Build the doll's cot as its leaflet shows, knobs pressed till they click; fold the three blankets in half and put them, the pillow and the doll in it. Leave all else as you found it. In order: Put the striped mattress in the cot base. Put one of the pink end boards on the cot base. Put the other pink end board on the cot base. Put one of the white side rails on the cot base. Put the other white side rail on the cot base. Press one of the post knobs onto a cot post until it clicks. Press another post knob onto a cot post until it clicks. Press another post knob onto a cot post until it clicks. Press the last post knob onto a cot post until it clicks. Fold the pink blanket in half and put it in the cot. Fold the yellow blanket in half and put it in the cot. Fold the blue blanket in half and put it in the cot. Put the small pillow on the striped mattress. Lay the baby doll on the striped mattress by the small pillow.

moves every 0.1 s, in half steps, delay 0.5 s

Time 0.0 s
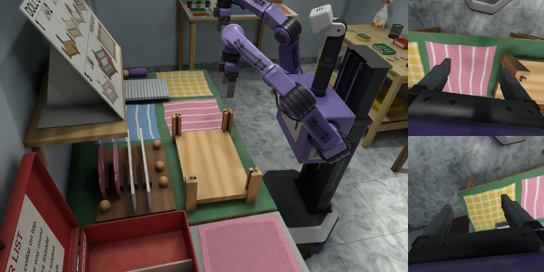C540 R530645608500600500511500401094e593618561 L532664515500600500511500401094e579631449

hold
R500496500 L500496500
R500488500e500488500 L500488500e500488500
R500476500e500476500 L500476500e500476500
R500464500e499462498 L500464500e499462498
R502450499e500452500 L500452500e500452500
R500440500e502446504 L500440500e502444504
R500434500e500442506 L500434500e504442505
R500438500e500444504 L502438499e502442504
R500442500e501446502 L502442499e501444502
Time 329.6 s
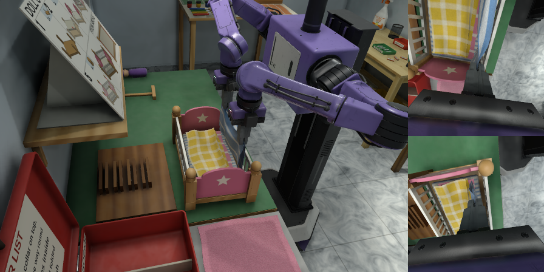C540 R527656471500600500598500520002e521582553 L537656425500600500598500520003e610605384

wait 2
L500500500
R498504501498502501500 L500502500
R498508501 L500506500
R498510501 L500510500
R498512501 L499514498
R498514501 L497514499
R497516499 L497514499
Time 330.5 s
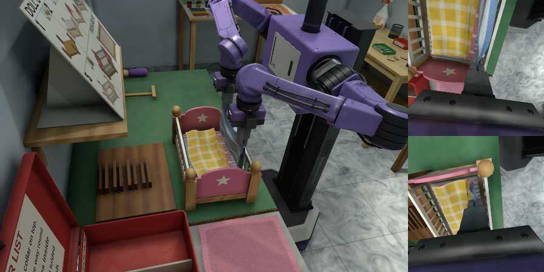C540 R528656471500600500598500520002e520583552 L537657425500600500598500520003e610605384

R497514499 L497514499
R497514499 L497514499
R496514500 L496514500
R494512500 L496512500
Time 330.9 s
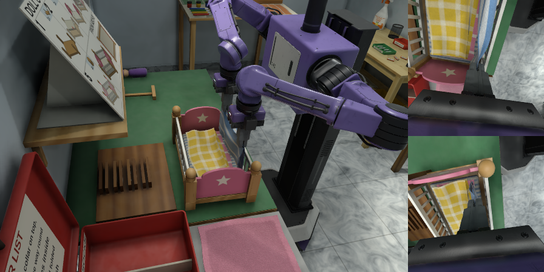C540 R527659471500600500598500519002e520583552 L537659425500600500598500520003e610605384

R493512499499500498500 L493512499
R491510499 L491510499499502498500
R488510498501500497500e492516501 L490510498
R488508498 L488508498501500497500
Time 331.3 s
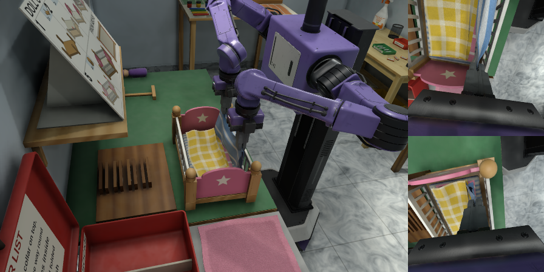C540 R527661471500600500598500519002e520584552 L536661424500600500598500520003e609606384

R488508498501500497500 L488508498501500497500
R488508498 L488506498
R488508498 L488508498
R488508498501500497500 L488508498501500497500
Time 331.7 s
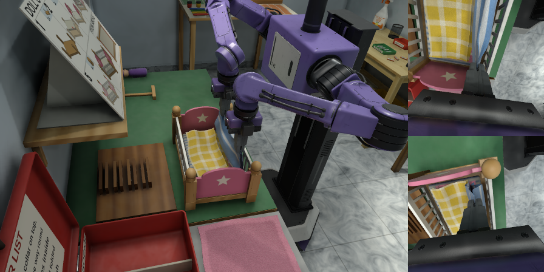C540 R526663471501600499598499519002e519586552 L535663424501600500598499520003e608605384

R488508498 L488508498
R488508498 L488508497501500497500
R488508498501500497500 L488508497
R488508498 L488508497
